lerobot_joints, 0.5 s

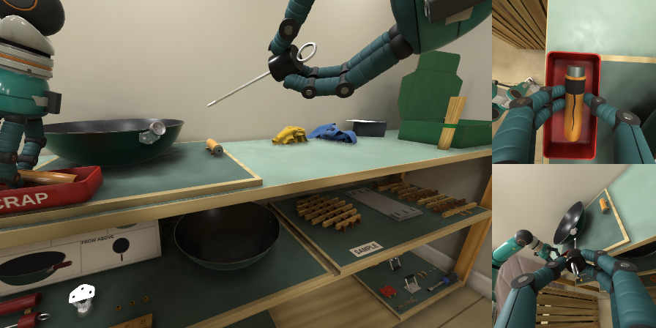R joints 149 56 -124 133 -48 -25 -63, 403 108 986, 18 93 -32, 57 -36 -74, 18, tips 0 -17 145, 12 18 146, -12 17 146. L joints 120 127 -107 133 -90 90 79, 262 479 841, -23 19 -95, 65 76 0, 25, tips 0 22 146, 12 -20 146, -12 -20 146. Torso joints 374. Base. Camera 177 43 942, 85 44 -30, 46 -89 0
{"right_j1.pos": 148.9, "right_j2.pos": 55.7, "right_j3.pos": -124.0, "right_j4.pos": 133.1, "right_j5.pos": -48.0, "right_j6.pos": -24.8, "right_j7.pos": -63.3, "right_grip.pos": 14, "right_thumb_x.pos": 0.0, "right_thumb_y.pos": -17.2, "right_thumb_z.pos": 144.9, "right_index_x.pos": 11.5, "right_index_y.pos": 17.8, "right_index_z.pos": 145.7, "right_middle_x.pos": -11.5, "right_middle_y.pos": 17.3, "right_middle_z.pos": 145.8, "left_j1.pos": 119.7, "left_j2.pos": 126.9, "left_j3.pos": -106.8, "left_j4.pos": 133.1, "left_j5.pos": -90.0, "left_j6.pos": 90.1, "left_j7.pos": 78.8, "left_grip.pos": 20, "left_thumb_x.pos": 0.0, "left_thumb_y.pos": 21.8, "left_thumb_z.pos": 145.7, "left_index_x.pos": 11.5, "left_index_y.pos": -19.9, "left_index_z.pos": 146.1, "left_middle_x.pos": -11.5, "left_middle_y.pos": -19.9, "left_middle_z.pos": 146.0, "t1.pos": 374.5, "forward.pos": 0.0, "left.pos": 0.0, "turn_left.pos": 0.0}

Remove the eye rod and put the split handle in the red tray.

{"right_j1.pos": 148.8, "right_j2.pos": 55.8, "right_j3.pos": -124.0, "right_j4.pos": 133.0, "right_j5.pos": -48.0, "right_j6.pos": -24.8, "right_j7.pos": -63.3, "right_grip.pos": 2, "right_thumb_x.pos": 0.0, "right_thumb_y.pos": 16.7, "right_thumb_z.pos": 126.3, "right_index_x.pos": 11.5, "right_index_y.pos": -13.3, "right_index_z.pos": 128.4, "right_middle_x.pos": -11.5, "right_middle_y.pos": -11.7, "right_middle_z.pos": 130.8, "left_j1.pos": 119.7, "left_j2.pos": 127.0, "left_j3.pos": -106.7, "left_j4.pos": 133.1, "left_j5.pos": -89.9, "left_j6.pos": 90.1, "left_j7.pos": 78.8, "left_grip.pos": 29, "left_thumb_x.pos": 0.0, "left_thumb_y.pos": 26.9, "left_thumb_z.pos": 144.7, "left_index_x.pos": 11.5, "left_index_y.pos": -25.7, "left_index_z.pos": 146.1, "left_middle_x.pos": -11.5, "left_middle_y.pos": -25.6, "left_middle_z.pos": 146.1, "t1.pos": 374.5, "forward.pos": 0.1, "left.pos": -0.1, "turn_left.pos": 0.0}
